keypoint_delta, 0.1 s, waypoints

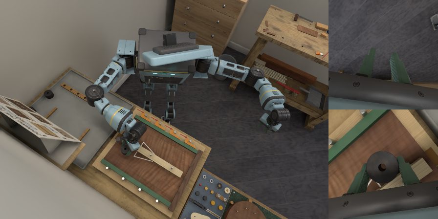R -129 1159 340, -37 90 -23, -54 0 84, 54. L 724 1110 488, 5 100 5, -73 0 69, 30. Base. Camera 1267, 8 88 47, 100 -9 0

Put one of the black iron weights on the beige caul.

R615496491503498502505499479 L500500501500500499501500499 B500499500
